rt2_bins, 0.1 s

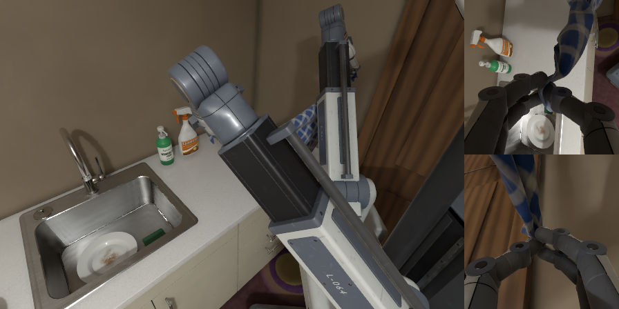R -66 -618 1377, -54 -26 -80, 52 -85 -7, 0, tips 0 -8 143, 12 1 145, -12 2 144. L 402 -151 1379, 3 -65 -76, -63 58 -52, 0, tips 0 7 144, 12 -2 146, -12 -2 146. Camera 323 340 1675, 6 -80 -60, -100 -7 -1

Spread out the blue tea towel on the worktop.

0 128 128 128 128 128 128 255 128 128 128 128 128 128 128 128 128 128 128 128 128 128 128 255 128 128 128 128 128 128 128 128 128
